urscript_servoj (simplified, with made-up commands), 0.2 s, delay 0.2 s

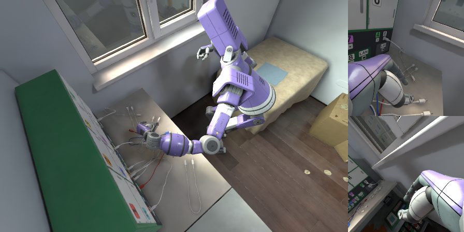R joints -9 16 62 136 111 -74 21, 277 -283 127, 23 91 -36, 97 -24 0, 13, tips 15 27 124, 15 66 125, 6 44 74, -10 41 66. L joints 55 62 -4 82 107 -69 8, 542 357 131, -3 -76 -64, -100 3 1, 13, tips 15 -27 124, 15 -66 125, 6 -44 74, -10 -40 66. Torso joints 343. Base. Camera 224 828 1006, 16 -52 -84, -98 -18 -7
right: servoj([-0.1522, 0.2760, 1.0763, 2.3760, 1.9347, -1.2959, 0.3619])
right: rq_move(221)
right: set_thumb([0.015, 0.027, 0.124])
right: set_index([0.015, 0.066, 0.125])
right: set_middle([0.006, 0.044, 0.074])
right: set_ring([-0.010, 0.041, 0.066])
left: servoj([0.9654, 1.0831, -0.0673, 1.4285, 1.8754, -1.2063, 0.1420])
left: rq_move(221)
left: set_thumb([0.015, -0.027, 0.124])
left: set_index([0.015, -0.066, 0.125])
left: set_middle([0.006, -0.044, 0.074])
left: set_ring([-0.010, -0.040, 0.066])
set_torso([0.343])
set_base([0.000, 0.000, 0.0000])

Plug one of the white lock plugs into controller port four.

right: servoj([-0.1531, 0.2750, 1.0759, 2.3807, 1.9331, -1.2949, 0.3639])
right: rq_move(223)
right: set_index([0.015, 0.067, 0.125])
right: set_middle([0.006, 0.043, 0.074])
left: servoj([0.9613, 1.0833, -0.0632, 1.4259, 1.8783, -1.2055, 0.1381])
left: rq_move(220)
left: set_thumb([0.016, -0.026, 0.124])
left: set_ring([-0.010, -0.040, 0.067])
set_base([-0.005, -0.015, -0.0993])
